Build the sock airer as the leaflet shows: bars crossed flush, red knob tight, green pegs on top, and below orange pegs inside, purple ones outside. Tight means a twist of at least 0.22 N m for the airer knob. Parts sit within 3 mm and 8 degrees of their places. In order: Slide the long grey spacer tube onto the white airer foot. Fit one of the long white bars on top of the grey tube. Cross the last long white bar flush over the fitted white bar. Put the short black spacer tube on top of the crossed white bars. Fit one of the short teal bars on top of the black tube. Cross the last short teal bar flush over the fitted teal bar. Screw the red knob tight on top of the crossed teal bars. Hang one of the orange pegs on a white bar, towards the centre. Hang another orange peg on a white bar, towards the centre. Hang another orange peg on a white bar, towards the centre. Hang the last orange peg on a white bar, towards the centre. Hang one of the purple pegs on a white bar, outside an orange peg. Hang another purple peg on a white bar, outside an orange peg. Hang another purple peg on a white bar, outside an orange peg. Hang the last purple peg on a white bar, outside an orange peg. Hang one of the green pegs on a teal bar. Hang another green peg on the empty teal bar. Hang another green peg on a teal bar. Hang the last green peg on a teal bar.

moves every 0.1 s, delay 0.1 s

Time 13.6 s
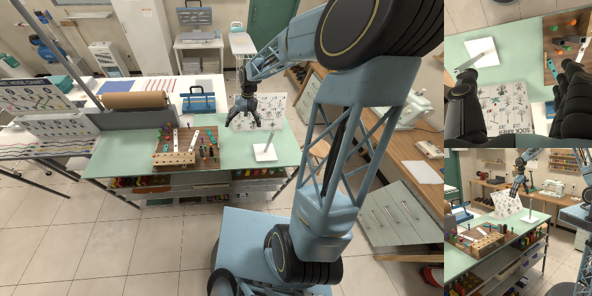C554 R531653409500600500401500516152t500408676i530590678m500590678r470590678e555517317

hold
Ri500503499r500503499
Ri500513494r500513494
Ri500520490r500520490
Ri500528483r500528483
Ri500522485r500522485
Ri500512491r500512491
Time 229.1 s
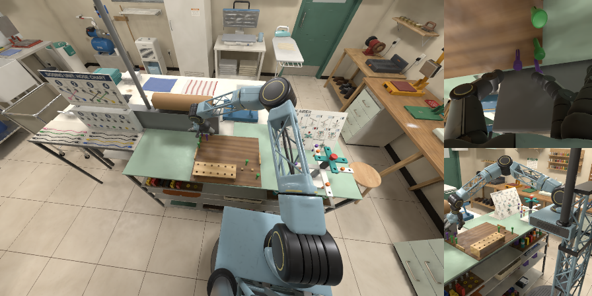C554 R471712440510594532406498534050t500462676i530624657m500536678r470624657e554589374

R500517501501499500500t500511500m500489500e499511503
R501510500t500511500m500489500
Rt500511500m500488500
Rt500504500m500497500
R500499500t500503499i500498502m500495498r500498501
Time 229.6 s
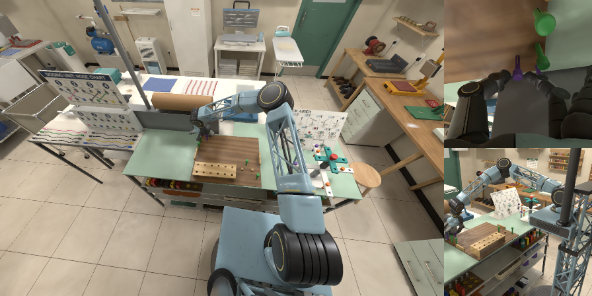C554 R471717441510594533406498534021t500476676i530624657m500521678r470624657e553592375

Rt500501500i500501500m500499500r500501500
Rt500504500m500496500
hold
Rt500504501
Rt500501500i500500499m500497499r500499501
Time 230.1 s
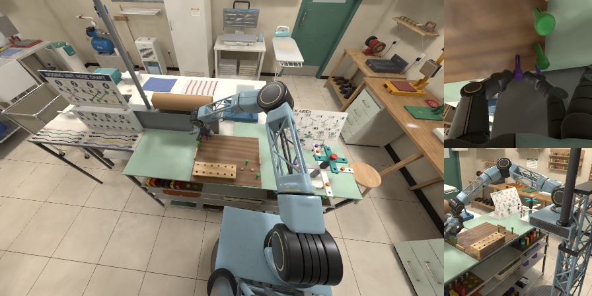C554 R471717441510594533406498534017t500478676i530623658m500519678r470625657e553592375

Rt500505498i500498502m500490497r500494505
Rt500508496i500494505m500484494r500493506
Rt500509496i500493506r500492506
Rt500510496i500492506m500484494r500492506
Ri500492506r500492506
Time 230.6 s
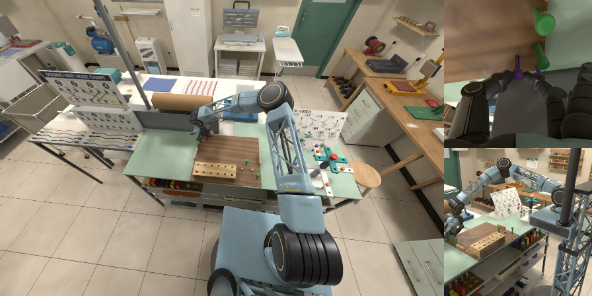C554 R471717441510594533406498534014t500479675i530615665m500517678r470616664e553592375

Ri500493505r500492505
Ri500494504r500492505
R501495499i500498502r500492505
R502484498i500498501r500492505
R510474492r500492505
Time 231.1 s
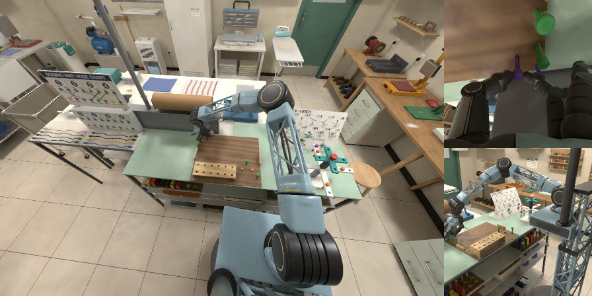C554 R471714440510594533406498534014t500479675i530608670m500517678r470604672e554590374

R525470481i500499500r500491504e528469489
R539468471e540463485
R547467466e544458480
R549467464499503500500e542456475
R551470464499508500500e539457472
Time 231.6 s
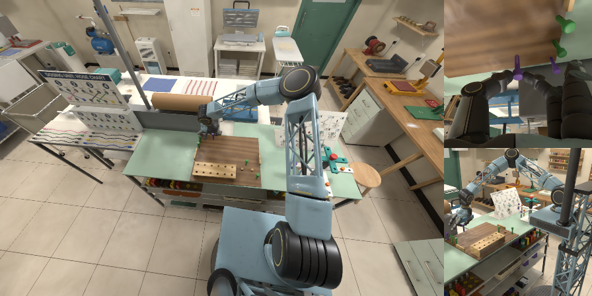C554 R490698426510594534406497535014t500479675i530601674m500517678r470595676e573570366

R553472465499513500500e534460471
R555475467498519499500e529463471
R557478469498525499500e525467471
R558481471498530500500e522470471
R560483471498533500500e521473471
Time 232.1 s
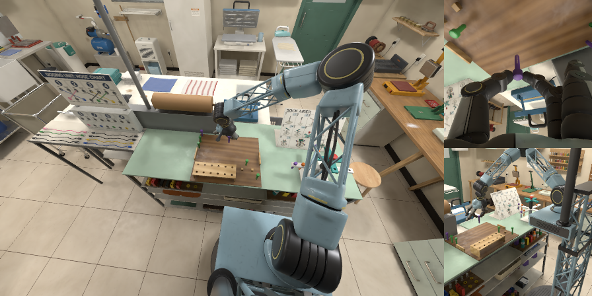C554 R519685410520594528425497566014t500479675i530601675m500517678r470595676e588551350

R561484472498535499500e519475472
R561484473499536499500e519476471
R561484473499536499500e519477469
R561484472498536500500e519478468
R561483473498536500500e519479467
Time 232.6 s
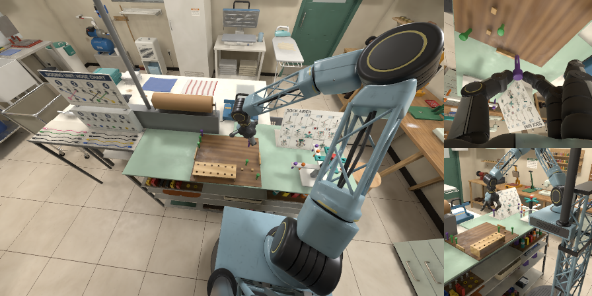C554 R551677395532594510477497597014t500479675i530601675m500517678r470595676e598538334

R561483473499536500500e518481466
R562484473499536499500e517483465
R562484473499537499500e516484465
R562484473499536500500e516485465
R563484473499536500500e515486464
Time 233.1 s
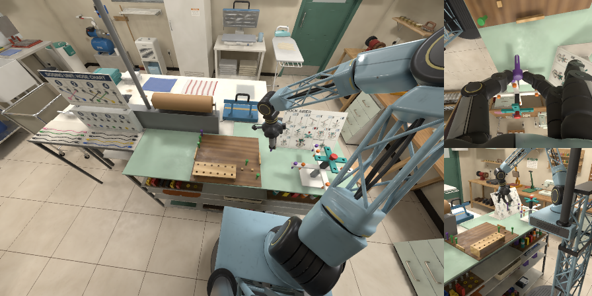C554 R582669380531594489540497591014t500479675i530601675m500517678r470595676e608528314

R563484473499536500500e513488465
R563484473499536500500e512490467
R563483473499535500500e511491468
R563484472499535500500e511493470
R562484472499535500500e511495472
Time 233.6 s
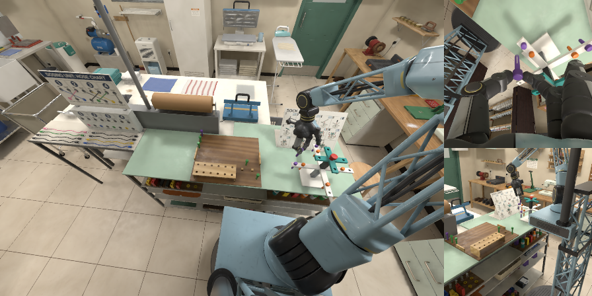C554 R615660366517594472587498549014t500479675i530601675m500517678r470595676e614522296

R562484472499535500500e512497474
R562484473499535500500e512499476
R551487477499529500500e510501482
R527493487499515500500
R507498497
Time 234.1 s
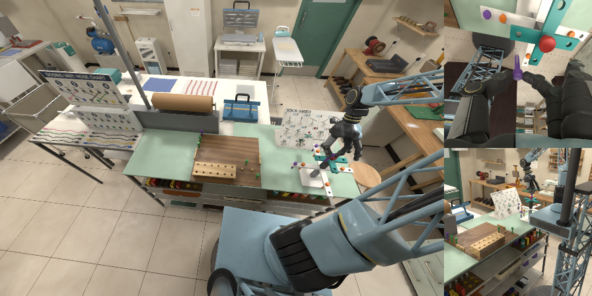C554 R640653354500594467600500498014t500479675i530601675m500517678r470595676e619521285

hold
hold
hold
R525497490500514499500
R548494482500529499500e516507488
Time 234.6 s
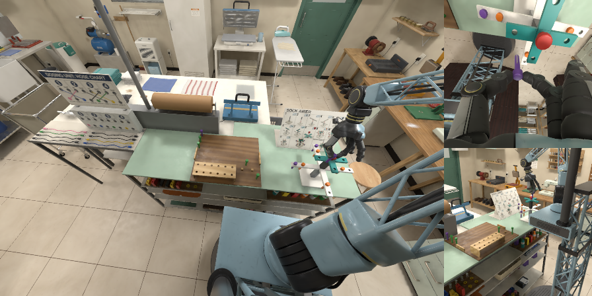C554 R644653353499594466600498492014t500479675i530601675m500517678r470595676e620521285

R561499481500536500500e527514489
R560508488500536501500e532520495
R554519498500536501500e535527503
R550527504500536500500e536532507
R548536509499535499500e537536510
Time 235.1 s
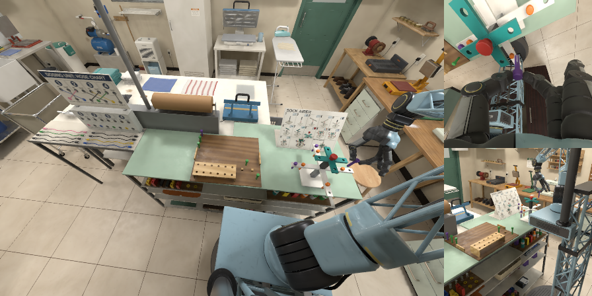C554 R673658348477594474574499433014t500479675i530601675m500517678r470595676e636533283

R546541513499535499500
R541542516500533499500
R537538515501529499500
R528528510501522499500
R519519507501515499500
